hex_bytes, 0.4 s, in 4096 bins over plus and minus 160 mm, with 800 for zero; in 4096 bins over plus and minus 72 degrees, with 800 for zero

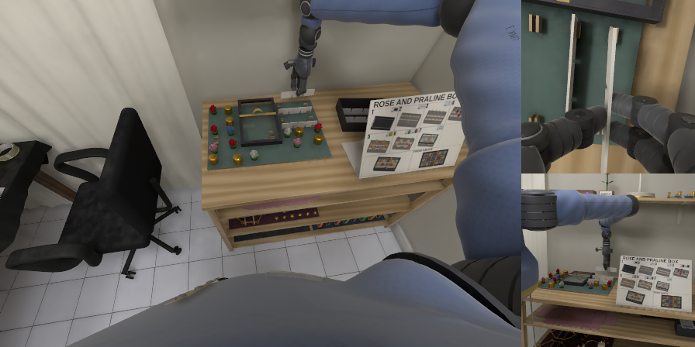R 175 616 867, -1 100 9, -19 -9 98, 0, tips 0 -11 175, 15 9 177, -15 9 177. Base. Head -6 57. Camera 718, 0 84 55, 100 0 0

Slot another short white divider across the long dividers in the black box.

45066A7BD7F7839655FFF8008008008008008008008008007FF802801800800
